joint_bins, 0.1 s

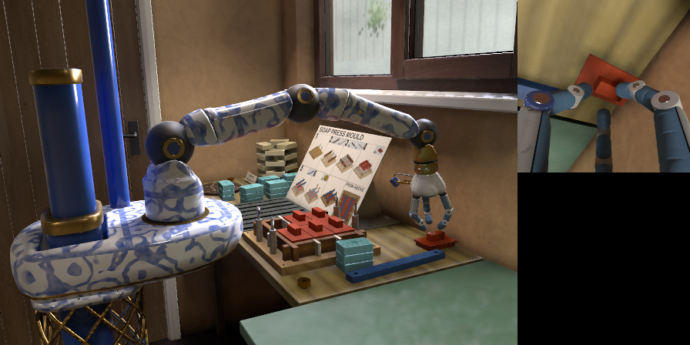R joints 0 72 -28 45 33 60 -22, 727 -107 53, 16 1 -99, 99 -1 16, 33, tips 0 -24 147, 21 12 147, -21 12 147. Torso joints 542. Base. Camera -98 -1037 468, 33 92 -21, 94 -35 -4

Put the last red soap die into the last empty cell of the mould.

129 130 128 125 128 129 129 59 128 128 128 128 128 128 128 128 128 128 128 128 128
